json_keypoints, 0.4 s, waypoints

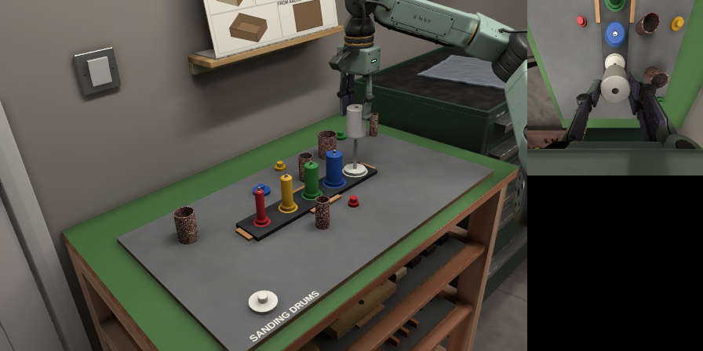R 685 -66 188, 0 0 -100, 100 0 0, 43. Base. Camera 44 733 579, 69 -54 -48, -65 -76 -7
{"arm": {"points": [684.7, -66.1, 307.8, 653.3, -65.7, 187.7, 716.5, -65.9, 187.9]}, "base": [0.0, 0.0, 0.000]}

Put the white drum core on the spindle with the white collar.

{"arm": {"points": [684.7, -64.8, 300.0, 654.9, -64.8, 180.1, 713.7, -65.3, 180.0]}, "base": [-0.7, 0.0, 0.000]}
